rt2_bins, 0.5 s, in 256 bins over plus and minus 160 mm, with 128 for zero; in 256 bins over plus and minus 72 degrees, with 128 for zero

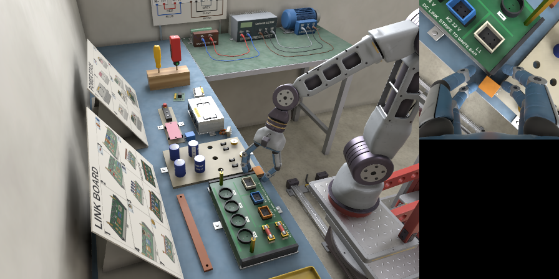R 685 -54 19, 38 21 -90, 70 -70 14, 46, tips 18 -31 147, 18 31 147, -18 32 147, -18 -31 147. Base. Camera 1037 591 715, -23 -75 -62, -96 29 0

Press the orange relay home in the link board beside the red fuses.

0 128 128 128 128 128 128 204 128 135 126 128 118 126 128 118 125 128 139 125 128 128 128
